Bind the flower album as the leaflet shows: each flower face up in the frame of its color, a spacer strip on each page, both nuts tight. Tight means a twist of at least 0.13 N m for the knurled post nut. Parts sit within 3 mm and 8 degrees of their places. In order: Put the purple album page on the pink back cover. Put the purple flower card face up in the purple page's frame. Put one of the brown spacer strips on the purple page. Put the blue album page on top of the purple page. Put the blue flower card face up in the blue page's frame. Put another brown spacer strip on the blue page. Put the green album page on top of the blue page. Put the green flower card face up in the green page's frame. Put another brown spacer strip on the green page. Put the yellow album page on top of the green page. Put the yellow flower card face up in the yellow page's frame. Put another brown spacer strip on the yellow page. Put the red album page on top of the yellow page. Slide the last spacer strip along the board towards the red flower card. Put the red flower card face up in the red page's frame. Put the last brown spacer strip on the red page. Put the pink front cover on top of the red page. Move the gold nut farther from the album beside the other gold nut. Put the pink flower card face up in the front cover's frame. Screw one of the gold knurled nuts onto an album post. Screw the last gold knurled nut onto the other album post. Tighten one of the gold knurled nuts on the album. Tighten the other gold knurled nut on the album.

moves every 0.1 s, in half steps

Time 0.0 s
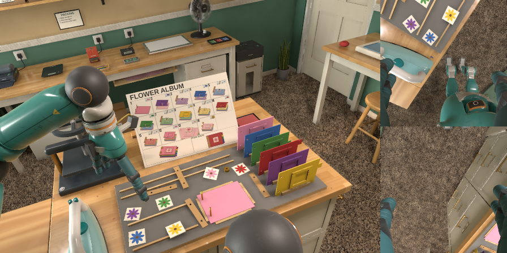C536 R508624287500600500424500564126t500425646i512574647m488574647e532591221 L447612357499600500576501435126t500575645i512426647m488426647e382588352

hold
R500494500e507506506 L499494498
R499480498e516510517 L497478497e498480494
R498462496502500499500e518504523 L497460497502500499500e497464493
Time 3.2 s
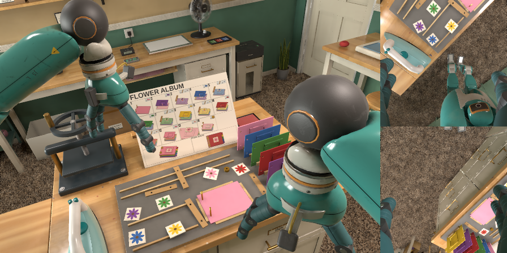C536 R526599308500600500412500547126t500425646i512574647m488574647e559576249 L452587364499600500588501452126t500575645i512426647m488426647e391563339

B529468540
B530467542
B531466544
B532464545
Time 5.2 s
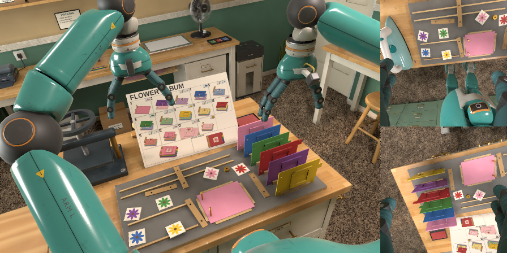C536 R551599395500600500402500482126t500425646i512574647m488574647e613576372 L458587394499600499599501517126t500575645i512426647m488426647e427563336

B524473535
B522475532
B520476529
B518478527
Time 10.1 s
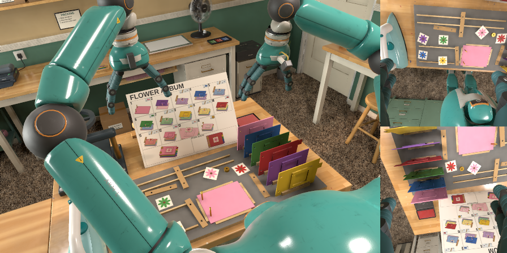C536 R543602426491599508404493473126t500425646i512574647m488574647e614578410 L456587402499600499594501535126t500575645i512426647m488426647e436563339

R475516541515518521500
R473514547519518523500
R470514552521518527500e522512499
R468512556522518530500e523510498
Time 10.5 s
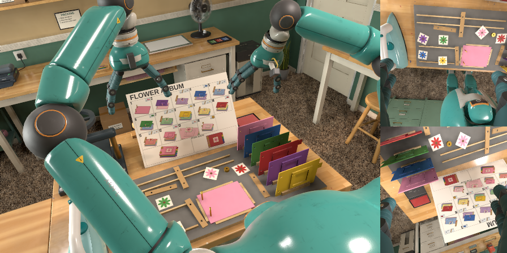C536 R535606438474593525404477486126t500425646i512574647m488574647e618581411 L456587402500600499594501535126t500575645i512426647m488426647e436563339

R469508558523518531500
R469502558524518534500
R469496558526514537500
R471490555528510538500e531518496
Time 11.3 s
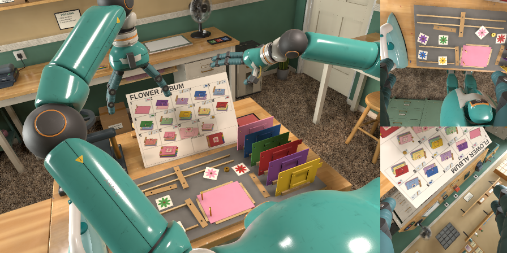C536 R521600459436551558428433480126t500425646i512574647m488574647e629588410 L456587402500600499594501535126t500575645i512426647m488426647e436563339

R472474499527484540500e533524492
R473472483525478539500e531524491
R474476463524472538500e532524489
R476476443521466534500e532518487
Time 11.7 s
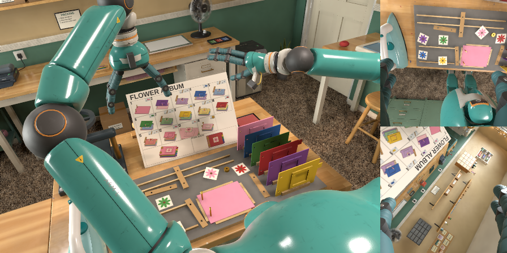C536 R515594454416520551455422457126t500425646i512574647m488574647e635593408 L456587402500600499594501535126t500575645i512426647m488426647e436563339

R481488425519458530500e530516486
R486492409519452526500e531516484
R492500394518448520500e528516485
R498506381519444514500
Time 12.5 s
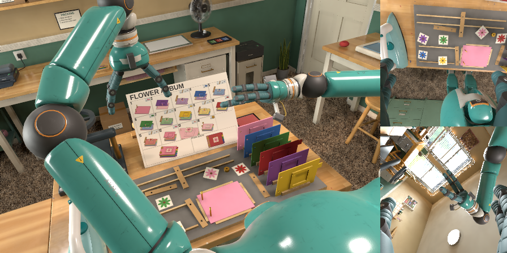C536 R517598404403501475519437425126t500425646i512574647m488574647e646599402 L456587402500600499594501535126t500575645i512426647m488426647e436563339

R544550398539442482500e506498494
R550560418542446477500e501500498
R555570442546452472500e499502502
R557574465547458470500e496498502
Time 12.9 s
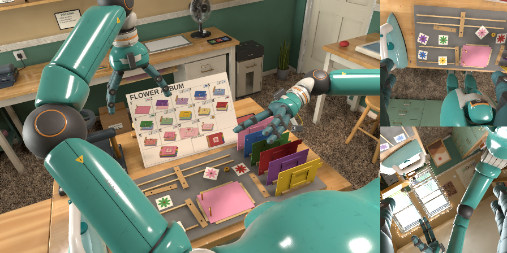C536 R528612387421530446539457419126t500425646i512574647m488574647e648599401 L456587402500600499594501535126t500575645i512426647m488426647e436563339

R559578487547464466500e496494502
R561572507546470463500e495498504
R563568524545478462500e496498502
R563564539543484461500e493496503
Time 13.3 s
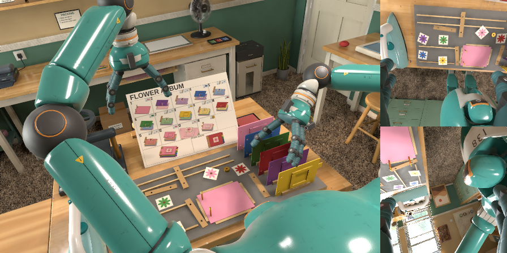C536 R541627388442562447546471416126t500425646i512574647m488574647e647598401 L456587402500600499594501535126t500575645i512426647m488426647e436563339

R564554549541488460500e493494503
R563544555539492460500e492496505
R560536558535496463500e495498504
R558526559533500466500e493496503
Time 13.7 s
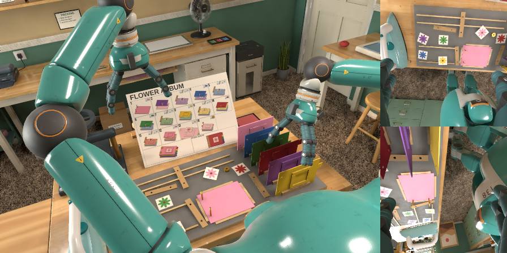C536 R557639402469589468545483412126t500425646i512574647m488574647e647598401 L456587402500600499594501535126t500575645i512426647m488426647e436563339

R554516557532502468500e499498502
R550508552529504471500e499500502
R545506549526506474500e496498502
R541502544521506478500e493498503
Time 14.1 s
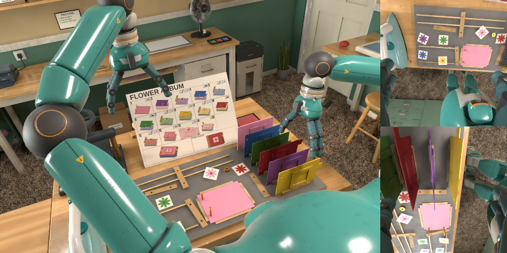C536 R567641412486598486540492409126t500425646i512574647m488574647e647597401 L456587402499600499594501535126t500575645i512426647m488426647e436563339

R535498538517506480500e496498502
R529498529515506483500e496498502
R521496523513506487500e499500502
R517496515508504491500e499502502
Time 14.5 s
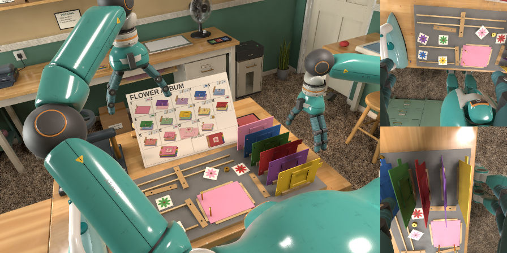C536 R574641420498600497535498406126t500425646i512574647m488574647e646597402 L456587402500600499594501535126t500575645i512426647m488426647e436563339

R511496509506502494500
hold
R502500501
hold
hold
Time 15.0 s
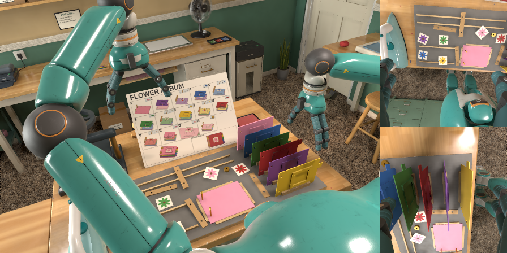C536 R576640421500600500534500406126t500425646i512574647m488574647e646597402 L456587402499600499594501535126t500575645i512426647m488426647e436563339

R503520499t500502500i500499500m500499500
R507538500t500510500i500490500m500490500
R507530500t500512500i500488500m500488500
Rt500511500i500489500m500489500 L500500500
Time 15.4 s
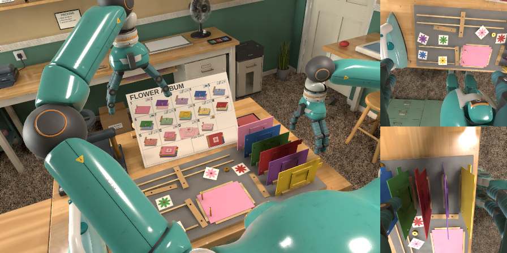C536 R577645421500600500534500406114t500434646i512565647m488565647e648599401 L456587402500600499594501535126t500575645i512426647m488426647e436563339

Rt500508499i500490499m500490499
Rt500506500i500489500m500489500
Rt500505500i500489500m500489500
Rt500506500i500488500m500488500
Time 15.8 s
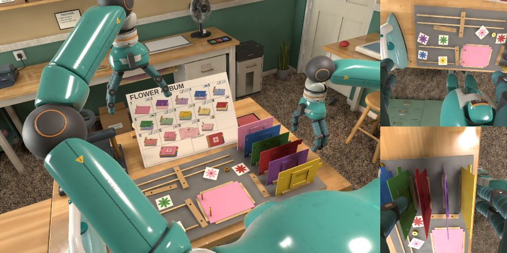C536 R577645421500600500534500406090t500443646i512551647m488551647e648599401 L456587402499600499594501535126t500575645i512426647m488426647e436563339

Rt500507500i500489500m500489500
Rt500508500i500489500m500489500
Rt500508500i500488500m500488500
Rt500509500i500488500m500488500
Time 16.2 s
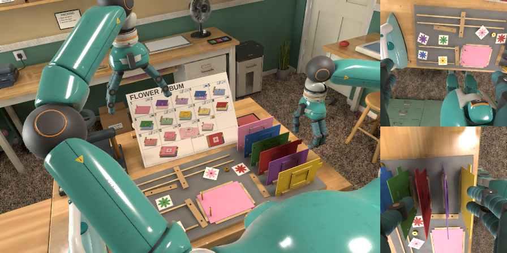C536 R577645421500600500534500406067t500452646i512537647m488537647e648599401 L456587402499600499594501535126t500575645i512426647m488426647e436563339

Rt500509500i500488500m500488500
Rt500509500i500488500m500488500
Rt500511500i500487500m500487500
Rt500512500i500494500m500494500
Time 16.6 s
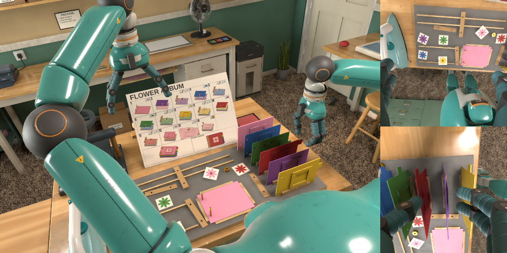C536 R577645421500600500534500406045t500462646i512525647m488525647e648599401 L456587402499600499594501535126t500575645i512426647m488426647e436563339

Rt500512500i500494500m500494500
Rt500513500i500497500m500497500
Rt500504499i500495499m500495499
Rt500502500i500499500m500499500
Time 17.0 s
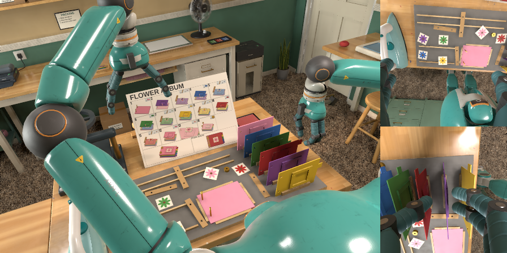C536 R577645421500600500534500406025t500476646i512518647m488518647e648599401 L456587402499600499594501535126t500575645i512426647m488426647e436563339

R501512498t500504499i500498499m500498499
R501526498t500512497i500493498m500493498
R501540498t500504500i500501500m500501500
R501548498500498500500
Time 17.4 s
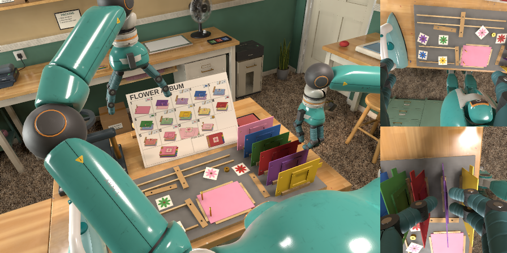C536 R577652420500600500534500406016t500482644i512516646m488516646e648600401 L456587402500600499594501535126t500575645i512426647m488426647e436563339

R501546498
R500536500
R500524500
R500516500
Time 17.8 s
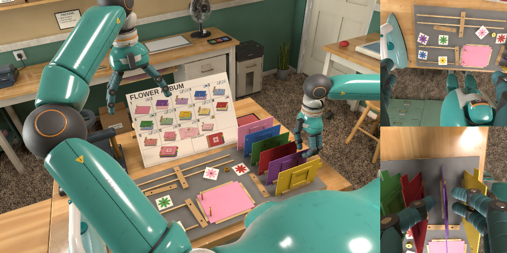C536 R577659420500600500535500406021t500481645i512519646m488519646e649603401 L456587402499600499594501535126t500575645i512426647m488426647e436563339

R500510500
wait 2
Rt500501500i500499500m500499500
Rt500505500i500495500m500495500
hold
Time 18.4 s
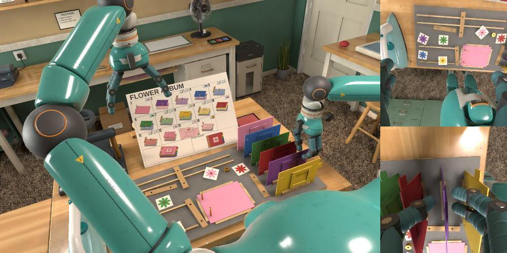C536 R577660420500600500535500406020t500481645i512518646m488518646e649604401 L456587402499600499594501535126t500575645i512426647m488426647e436563339

Rt500505500i500495500m500495500
Rt500505500i500495500m500495500
Rt500505500i500495500m500495500
Rt500505500i500495500m500495500
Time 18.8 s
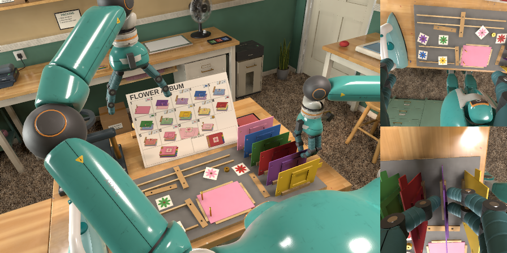C536 R577660420500600500535500406006t500488645i512511647m488511647e649604401 L456587402499600499594501535126t500575645i512426647m488426647e436563339

Rt500505500i500495500m500495500
Rt500505500i500495500m500495500
Rt500501500i500499500m500499500
Rt500510495i500493496m500493496
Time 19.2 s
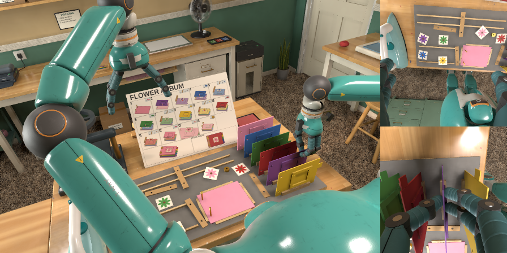C536 R577659420500600500535500406000t500492646i512508647m488508647e649604401 L456587402499600499594501535126t500575645i512426647m488426647e436563339

Rt500518489i500486492m500486492
Rt500523486i500482491m500482491
Rt500521487i500483492m500483492
R500494500 L507506500503496499500
R500486500 L515516498507492497500e489494479
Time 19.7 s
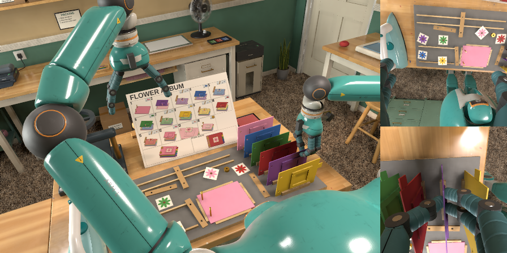C536 R577659420500600500535500406000t500494644i512507646m488507646e649604401 L457587402500600500593500536126t500575645i512426647m488426647e436563339

R500464500 L530532497511486493500e478498468
R500442500 L543546496518480490500e469504462
R498422499 L550560495520476487500
R498402499 L553558495521474485500
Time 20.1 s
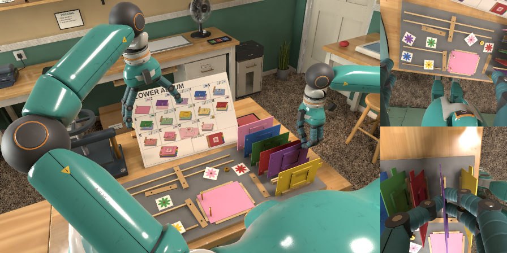C536 R577648420500600500535500406000t500494644i512507646m488507646e648599400 L465597401505599512587490548126t500575645i512426647m488426647e430564332

R497402498497502501500 L554558496522474483500
R492414498494506501500 L555558494522474483500
R479444496488512504500 L555558494520474482500
R464476494479518508500 L554558496520474479500
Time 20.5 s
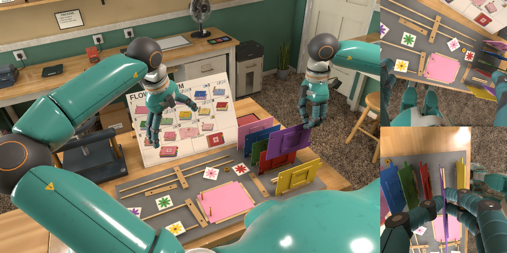C536 R575630419498600496531496405000t500494644i512507646m488507646e644594402 L477609401512595529574471561126t500575645i512426647m488426647e425567326

R456498492473522509500 L553560498518476478500
R452504490471524508500 L554560496516478477500
R452504490471524508500 L555560494517478475500
R452504490470522507500 L554560496517478475500
